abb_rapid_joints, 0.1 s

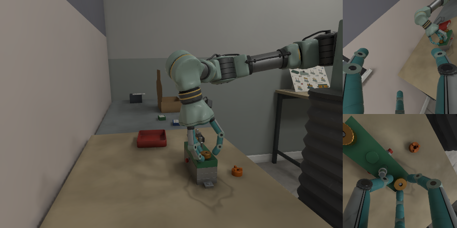R joints 78 19 -78 74 -133 125 86, 526 -90 88, -24 6 -97, -26 96 12, 36, tips 0 -25 146, 23 13 146, -23 13 146. L joints -20 61 41 138 -97 44 -124, 417 309 325, 79 -61 -11, -61 -76 -21, 142, tips 0 82 147, 71 -41 147, -71 -41 147. Torso joints 422. Base. Camera 725 466 337, -18 -96 -23, -98 19 -2
T_ROB_R: MoveAbsJ [78.5,19.4,-77.7,74.4,-133.3,124.7,85.5], vmax, fine, tool0;
T_ROB_R: g_MoveTo 36.2;
T_ROB_R: Set_thumb [0.0,-25.4,146.2];
T_ROB_R: Set_index [23.2,13.2,146.2];
T_ROB_R: Set_middle [-22.7,13.0,145.9];
T_ROB_L: MoveAbsJ [-20.3,61.2,41.3,137.6,-96.7,44.5,-123.8], vmax, fine, tool0;
T_ROB_L: g_MoveTo 142.1;
T_ROB_L: Set_thumb [0.0,82.0,146.6];
T_ROB_L: Set_index [71.1,-41.0,146.5];
T_ROB_L: Set_middle [-71.1,-41.0,146.5];
Set_torso [421.7];
Set_base [0.0,0.0,0.0];

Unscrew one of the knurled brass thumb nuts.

T_ROB_R: MoveAbsJ [78.5,19.2,-78.1,74.2,-133.2,124.6,84.6], vmax, fine, tool0;
T_ROB_R: g_MoveTo 35.0;
T_ROB_R: Set_thumb [0.0,-24.4,147.2];
T_ROB_R: Set_index [22.8,12.9,146.6];
T_ROB_R: Set_middle [-21.7,13.0,146.9];
T_ROB_L: MoveAbsJ [-20.2,61.3,41.2,137.6,-96.7,44.4,-123.8], vmax, fine, tool0;
Set_base [0.1,0.1,0.0];
